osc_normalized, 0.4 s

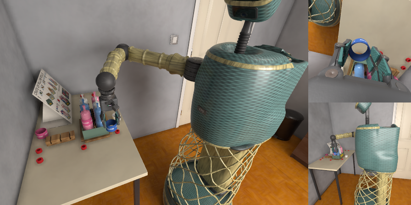R 596 -235 194, 1 1 -100, 100 -9 1, 55. Base. Camera 743 433 737, -44 -72 -54, -87 49 5

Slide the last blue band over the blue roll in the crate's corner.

[0.089, -0.425, 0.392, 0.000, 0.000, 0.000, 0.12, 0.000, 0.000, 0.000]
